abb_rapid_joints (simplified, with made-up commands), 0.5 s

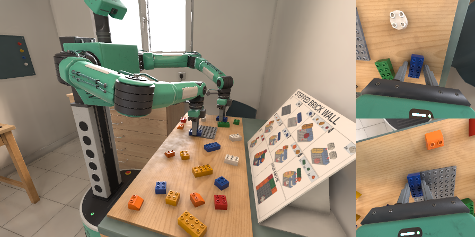R joints 83 25 -96 101 -99 83 -101, 544 -45 34, 1 0 -100, 4 100 0, 31. L joints 91 33 -107 85 92 -73 42, 658 188 30, 1 0 -100, 17 99 0, 44. Torso joints 632. Base. Camera 690 -795 406, -28 89 -37, 96 30 -1
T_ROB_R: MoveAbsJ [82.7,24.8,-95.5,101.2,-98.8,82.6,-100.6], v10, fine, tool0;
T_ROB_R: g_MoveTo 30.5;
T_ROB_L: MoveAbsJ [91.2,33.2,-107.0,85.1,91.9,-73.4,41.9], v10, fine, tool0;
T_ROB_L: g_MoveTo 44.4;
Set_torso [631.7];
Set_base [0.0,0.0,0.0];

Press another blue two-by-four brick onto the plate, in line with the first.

T_ROB_R: MoveAbsJ [82.7,24.9,-95.5,101.3,-98.7,82.7,-100.6], v10, fine, tool0;
T_ROB_R: g_MoveTo 0.2;
T_ROB_L: MoveAbsJ [91.1,33.3,-107.0,85.2,91.8,-73.3,42.1], v10, fine, tool0;
T_ROB_L: g_MoveTo 4.4;
